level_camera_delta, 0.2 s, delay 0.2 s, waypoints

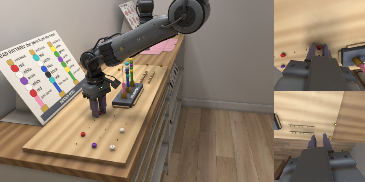R 38 353 1289, 0 100 0, 0 0 100, 26. L -160 471 834, 0 100 0, 64 0 77, 27. Base. Camera 502, -2 42 91, 100 4 0

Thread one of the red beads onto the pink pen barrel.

R500501499500500500500 L500500500500499500485 B500500500
